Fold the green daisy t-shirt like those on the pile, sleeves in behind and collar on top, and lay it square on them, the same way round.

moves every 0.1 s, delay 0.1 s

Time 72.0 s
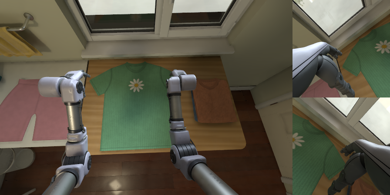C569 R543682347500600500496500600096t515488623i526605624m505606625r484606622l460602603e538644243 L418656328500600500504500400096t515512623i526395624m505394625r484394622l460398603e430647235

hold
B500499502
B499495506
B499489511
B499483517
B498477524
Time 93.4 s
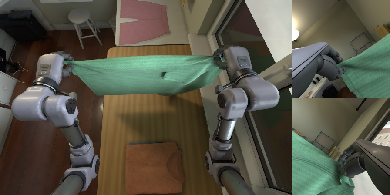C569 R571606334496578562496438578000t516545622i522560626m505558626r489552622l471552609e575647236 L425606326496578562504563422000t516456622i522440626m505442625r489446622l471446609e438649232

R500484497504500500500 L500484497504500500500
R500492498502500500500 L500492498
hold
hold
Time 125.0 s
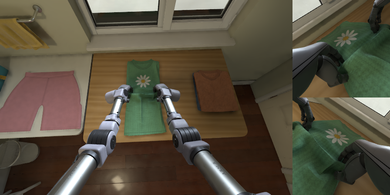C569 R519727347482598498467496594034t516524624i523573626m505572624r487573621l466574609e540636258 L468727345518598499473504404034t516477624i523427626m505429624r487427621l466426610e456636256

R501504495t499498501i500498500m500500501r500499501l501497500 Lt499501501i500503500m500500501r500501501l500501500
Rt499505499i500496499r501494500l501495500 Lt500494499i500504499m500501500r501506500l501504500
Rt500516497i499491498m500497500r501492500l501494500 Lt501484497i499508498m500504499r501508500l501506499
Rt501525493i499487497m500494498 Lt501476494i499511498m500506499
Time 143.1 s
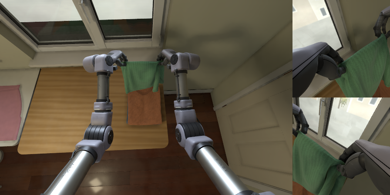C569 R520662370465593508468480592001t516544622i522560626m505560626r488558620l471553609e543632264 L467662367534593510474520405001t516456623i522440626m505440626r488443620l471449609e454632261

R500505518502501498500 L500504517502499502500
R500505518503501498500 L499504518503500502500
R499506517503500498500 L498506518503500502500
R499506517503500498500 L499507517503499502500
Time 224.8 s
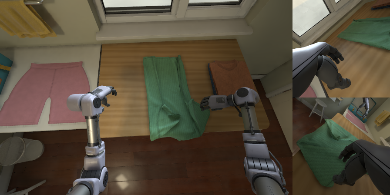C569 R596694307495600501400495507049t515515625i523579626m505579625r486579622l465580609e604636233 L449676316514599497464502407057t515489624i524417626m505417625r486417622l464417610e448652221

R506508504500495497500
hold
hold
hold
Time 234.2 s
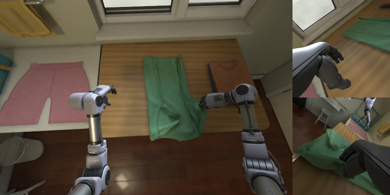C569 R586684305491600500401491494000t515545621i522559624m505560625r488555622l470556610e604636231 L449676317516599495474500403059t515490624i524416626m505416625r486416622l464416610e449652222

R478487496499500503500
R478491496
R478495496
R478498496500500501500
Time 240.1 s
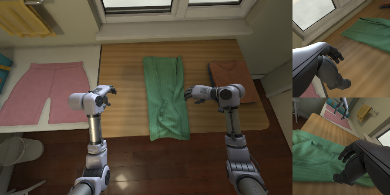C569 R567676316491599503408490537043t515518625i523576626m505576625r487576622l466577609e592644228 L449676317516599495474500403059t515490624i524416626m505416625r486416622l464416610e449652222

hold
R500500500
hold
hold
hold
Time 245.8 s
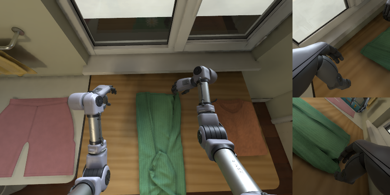C569 R555698335500600499400500501033t515525624i523572625m505573625r487573622l466573609e566636261 L449676317516599495474500403059t515490624i524416626m505416625r486416622l464416610e450652222

R498513501
R499512501i500501500
R500511501
R500510500t500499500
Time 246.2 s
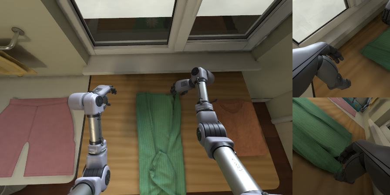C569 R554703335500600499400500500035t515522624i523572626m505572625r487572622l466573609e564634263 L449676317516599495474500403059t515490624i524416626m505416625r486416622l464416610e450652222

R500508500
R500504500
hold
hold
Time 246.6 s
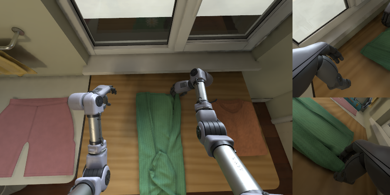C569 R554706335500600499400500500035t515522624i523572625m505572625r487572622l466573609e564633265 L449676317516599495474500403059t515490624i524416626m505416625r486416622l464416610e450652222

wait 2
Rt500503500i500498500m500498500r500497500l501497500
Rt500502500i500500501m500500501r500495500l501495500
Rt501512497i500495499m500497499r500495500l501495500
Rt500502500i500499500m500498500r500499500l500499500
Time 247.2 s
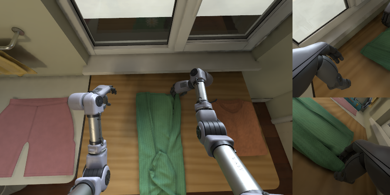C569 R554706335500600499400500500033t515523624i523571625m505571625r487570622l467570609e564633265 L449676317516599495474500403059t515490624i524416626m505416625r486416622l464416610e450652222

Rt500502500i500498500r500499500l500499500
Rt501509498i500494499m500497499r500497500l501497500
Rt502521493i499487497m500494498r500496500l501496500
Rt502519494i499489497r500496500l501496500
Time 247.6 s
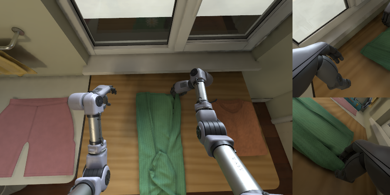C569 R554706335500600499400500500020t516532623i522566625m505568625r488566622l468567609e564633265 L449676317516599495474500403059t515490624i524416626m505416625r486416622l464416610e449652222

Rt502518493i499490497m500493499r500497500l501497500
Rt501515494i499490497m500493499r500497500l501497500
Rt502516493i499489497m500493499r500497500l501497500
Rt502516493i499487496m500494499r500496500l501497500
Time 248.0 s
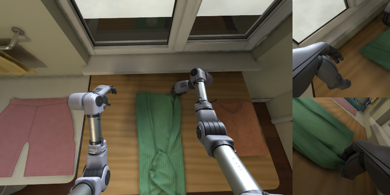C569 R554706335500600499400500500000t517547619i522559623m505560623r488562622l469562609e564633265 L449676317516599495474500403059t515490624i524416626m505416625r486416622l464416610e449652222

Rt502517491i499486495m500494498r500496500l501496500
Rt502518491i499485494m500493498r500496500l501496500
Ri499484494r500497500
hold
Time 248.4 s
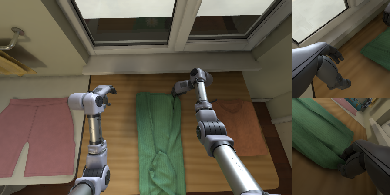C569 R554706335500600499400500500000t517547619i522559624m505559624r488558622l470559609e564633265 L449676317516599495474500403059t515490624i524416626m505416625r486416622l464416610e450652222

Rt502519490i499483494m500493497r500498500l500498500
Rm500492497r500498500
Ri499483493
Rt503520489i499482493l500499500
Rm500492497r500499500
R501499500l500499500
R504498500500500501500t503521489r500499500
R508496500i498482493l500499500
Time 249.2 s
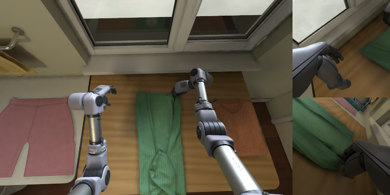C569 R554706335500600499400500500000t517547620i521558625m505558625r489554622l470555609e564633265 L449676317516599495474500403059t515490624i524416626m505416625r486416622l464416610e450652222

R511493499501501502500m500492497r500499500
R513492499501502503500t503522488i498481492m500491496l500499500
R514494498500502504500r500499500
R515495499500501504500
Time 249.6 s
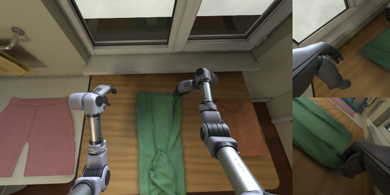C569 R558704335497600500400497502000t517546620i521558625m505557625r489553622l470554609e568634263 L449676317516599495474500403059t515490624i524416626m505416625r486416622l464416610e449652222

R515496499500501503500
R515499498500502503500
R515500497500502503500
R515500497500501503500
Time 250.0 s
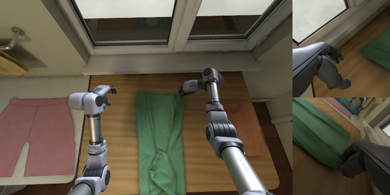C569 R565702335492600501400492504000t517547620i521558625m505557625r489552622l471554609e573633263 L449676317516599495474500403059t515490624i524416626m505416625r486416622l464416610e449652222

R516500498500501503500
R515500498500502503500
R512500498500502503500
R508500498
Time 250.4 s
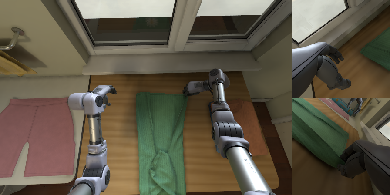C569 R571702334487599501401487506000t517547620i521558625m505557625r489552622l471554609e578631263 L449676317516599495474500403059t515490624i524416626m505416625r486416622l464416610e449652222

R503500500
hold
hold
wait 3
R499495500
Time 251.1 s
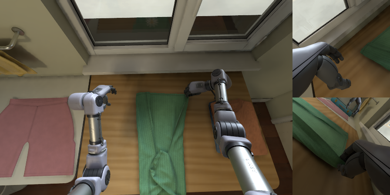C569 R572702333486599501401486507000t517547620i521558625m505557625r489552622l471554609e580630263 L449676317516599495474500403059t515490624i524416626m505416625r486416622l464416610e450652222

R496490500501499500500
R493485500500498499500
R490482501500498498500
R488482502
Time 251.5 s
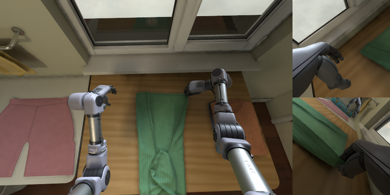C569 R571699333487599501401487505000t517547620i521558625m505557625r489552622l471554609e580632261 L449676317516599495474500403059t515490624i524416626m505416625r486416622l464416610e449652222

R487485501500499499500
R485488501500498499500
R483489502500498499500
R482491502499499499500
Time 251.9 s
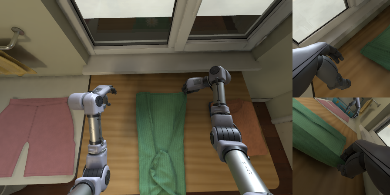C569 R565692334489599501401489503000t517547620i521558625m505557625r489552622l471554609e577635259 L449676317516599495474500403059t515490624i524416626m505416625r486416622l464416610e449652222

R480493503499499499500
R478493503500499499500
R477494503500498499500
R479496502
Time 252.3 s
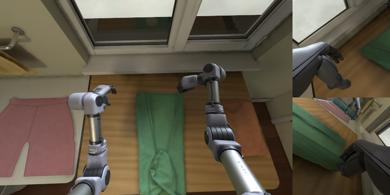C569 R557688335491600501400491502000t517547620i521558625m505557625r489552622l471554609e572636259 L449676317516599495474500403059t515490624i524416626m505416625r486416622l464416610e450652222

R478497502500499499500
R479500502500499498500
R479503501500498498500
R479506502
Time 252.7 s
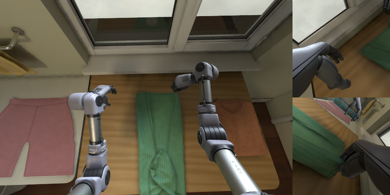C569 R548687336493600500400493500000t517547620i521558625m505557625r489552622l471554609e565637260 L449676317516599495474500403059t515490624i524416626m505416625r486416622l464416610e450652222

R480508502500498499500
R480510501500498499500
R480511501501499498500
R482512501
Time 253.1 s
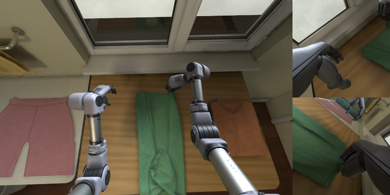C569 R540691336495600500400495497000t517547620i521558625m505557625r489552622l471554609e558636262 L449676317516599495474500403059t515490624i524416626m505416625r486416622l464416610e450652222

R483513500500499499500
R485513501500499499500
R485515501500500498500
R486516500500500498500
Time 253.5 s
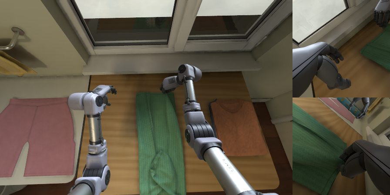C569 R533696337497600500400497496000t517547620i521558625m505557625r489552622l471554609e552635263 L449676317516599495474500403059t515490624i524416626m505416625r486416622l464416610e450652222

R487516500500500498500
R490514500
R493511500501500499500
R497506500
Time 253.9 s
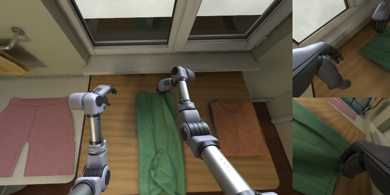C569 R527703337499600500400499496000t517547620i521558625m505557625r489552622l471554609e548633264 L449676317516599495474500403059t515490624i524416626m505416625r486416622l464416610e450652222

hold
hold
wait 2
R500502501
R500504501t503522488
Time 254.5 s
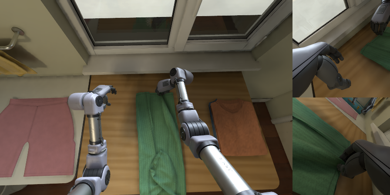C569 R526704337500600501400500496000t517547620i521558625m505557625r489552622l471554609e548633264 L449676317516599495474500403059t515490624i524416626m505416625r486416622l464416610e450652222

R499503500t501515493i499486494m500494497r500502500l500502500
R498501500t499500500i500494498m500498499r500505500l499504500
R496500500t499486504i500503500m500505501r499510500l498510500
R495500500t498487504i500501500m500502500r500505500l499505500
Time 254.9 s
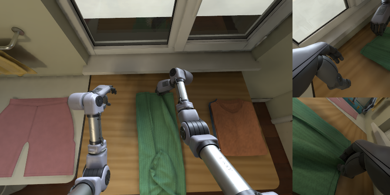C569 R526705337500600501400500496000t516546621i521558625m505557625r489554622l470555609e547633265 L449676317516599495474500403059t515490624i524416626m505416625r486416622l464416610e449652222

R495499500t499484503i500505500m500506500r499506500l499506500
R495498500t499494501i500502500m500501500r500501500l500501500
R496495500t500495500i500504500m500504500r500504500l499504500
R497491500t500499500i500502500m500501500r500502500l500502500
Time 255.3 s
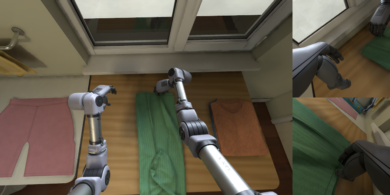C569 R524705337500600501400500496016t515530624i522562625m505562625r488562622l469563609e546633265 L449676317516599495474500403059t515490624i524416626m505416625r486416622l464416610e450652222

R501487499t500496500i500505500m500505500r500505500l499505500
R504483500t500494500i501507500m500507500r499507500l499507500
R508481499499503500500t500491500i501510500m500510500r499510500l498509500
R510481498499505500500t500491500i501509500m500509500r499509500l498509500
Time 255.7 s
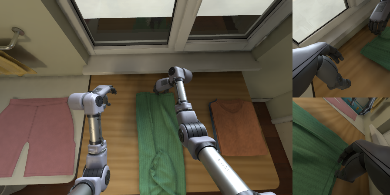C569 R524700337500600501400500496025t515527624i522566625m505567625r487567622l468568609e546634263 L449676317516599495474500403059t515490624i524416626m505416625r486416622l464416610e449652222

R507487497500504500500
R503495498500502500500
Rr500501500
hold
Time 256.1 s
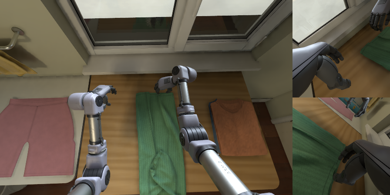C569 R527694336500600501400500501041t515519624i523575625m505575625r487575622l466576609e547637259 L449676317516599495474500403059t515490624i524416626m505416625r486416622l464416610e449652222

hold
R500496500e500495501 L500495500e500495500
R500487500e500486501 L500487500e500487500
R500479501e500479500 L500479501e500480500
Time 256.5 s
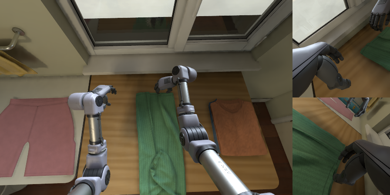C569 R527694336500600500400500502042t515518624i523575625m505575625r487576622l466577609e547637260 L449676317516599495474500403059t515490624i524416626m505416625r486416622l464416610e449653222

R500474501e500477500 L500474500e500477501
R499474500e499478500 L500474500e500478501
R499476500e499478500 L500476500e500478501
R500482500e500478500 L500482500e500479499
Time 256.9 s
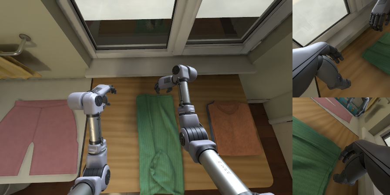C569 R527693336500600501400500501043t515518624i523575625m505575625r487576622l466577609e547638260 L449674317516599495474500403059t515490624i524416626m505416625r486416622l464416610e450653222

Re501484501 L500491500e500485498
R500498500
hold
R500499500
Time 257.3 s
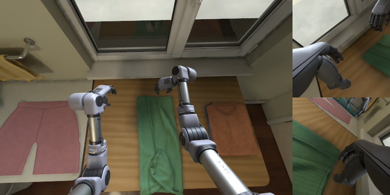C569 R527695336500600500400500502043t515518624i523575625m505575625r487576622l466577609e547637260 L449676317516599495474500403059t515490624i524416626m505416625r486416622l464416610e449652222

hold
L500499500
B496493500
B490480499
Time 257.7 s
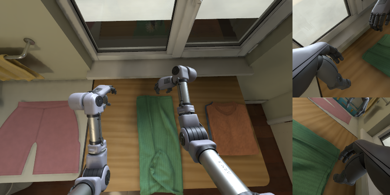C569 R527694336500600501400500502043t515518624i523575625m505575625r487576622l466577609e547637260 L449676317516599495474500403059t515490624i524416626m505416625r486416622l464416610e449652222

B484467498
B480460498
B482464498
B488475499
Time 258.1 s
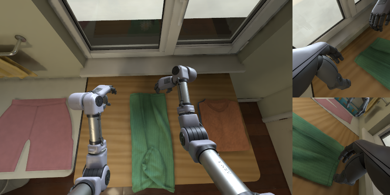C569 R527694336500600500400500502043t515518624i523575625m505575625r487576622l466577609e545637261 L449676317516599495474500403059t515490624i524416626m505416625r486416622l464416610e447652223

hold
hold
hold
hold
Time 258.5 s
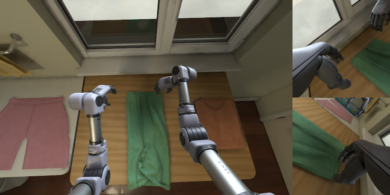C569 R527694336500600501400500501043t515518624i523575625m505575625r487576622l466577609e548637260 L449676318516599495474500403059t515490624i524416626m505416625r486416622l464416610e450652222

hold
hold
hold
hold
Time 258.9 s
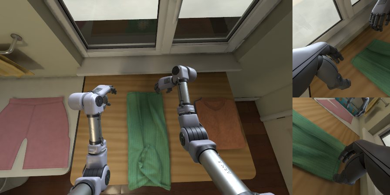C569 R527694336500600500400500501043t515518624i523575625m505575625r487576622l466577609e547637260 L449676317516599495474500403059t515490624i524416626m505416625r486416622l464416610e449652222

R500501501500503501500t500499500i500501500m500501500r500501500 L502504503500500499500
R499501502499506502500t500498500i500502500m500502500r500502500l500501500 L504508507501500498500
R499503503498510504500 L507512512501500497500
R499504503498513505500l500502500 L509515515501500497500
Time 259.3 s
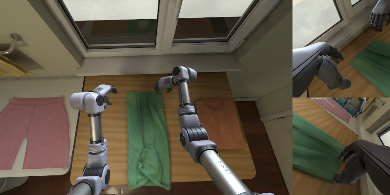C569 R527695337498600500400498507045t515517624i523577625m505577625r487577622l466577609e548637259 L450678319518598496474501403059t515490624i524416626m505416625r486416622l464416610e449652222

R500506503498515505500t500498500i500501500m500501500r500501500 L510517516501500497500
R499506504498515504500i500502500m500502500r500502500l500502500 L510518515501500497500
R498507504498515504500 L509518514501500497500
R498507504499515504500t501499500 L508518514502500498500t500499500r500501500l500501500
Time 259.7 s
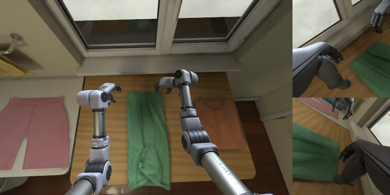C569 R526697338491600497404492528048t514515624i523578625m505579625r486579622l465579610e550639257 L454685326523597497474503404059t515490624i524416626m505416625r486416622l464416610e451651226

R499509504498515504500t501499500i500501500m500501500r500501500l500501500 L509519513i500501500m500501500
R499509504498515503500t500498500i500501500m500501500r500501500l500502500 L510518513501500499500
R498510505498515503500t500498500i500502500m500502500r500502500 L510518514
R497510504498515503500 L509518513501500499500
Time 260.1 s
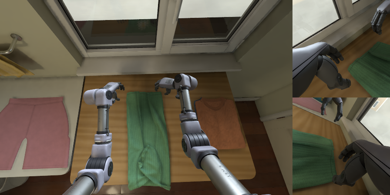C569 R525701340485599497414489549051t515514624i523580625m505580625r486580622l465581610e550641253 L458693332525597498474505404058t515490624i524417626m505417625r486417622l464417610e452650230

R497511504498515502500t500499500l500501500 L509519512501500499500
R498511504498515501500t500499500i500501500m500501500r500501500l500501500 L509519511
R497511504498514501500t500499500 L508518510
R498511504498514501500t500499500i500501500m500501500r500501500l500501500 L508519510
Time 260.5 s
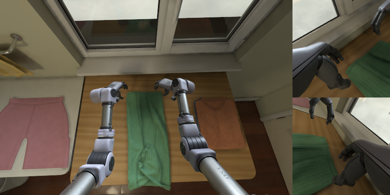C569 R524705342482598497427488567054t515513624i524581625m505581625r486581622l465582610e549643251 L462701337526597499474506404057t515490624i524417626m505417625r486417622l464417610e453648235

R498512504498515500500t500499500 L509519510
R497513504497515500500 L509519510
R496514504497515500500 L509519509501501501500
R497515505498515500500t500499500i500501500m500501500r500501500l500501500 L509519509501501502500
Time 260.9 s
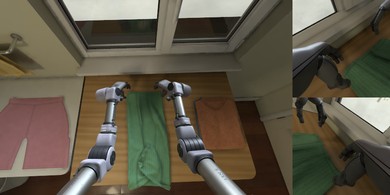C569 R523710343480598497443491581055t515512624i524582625m505582625r486582622l464583610e546643249 L466709341526597499473506404057t515490624i524417626m505417625r486417622l464417610e455645241

R497517505498515500500 L509520508500500503500
R497517505497514500500 L508519507500499504500
R498514504498512500500 L506515506
R498511503499508499500 L505511504500500502500
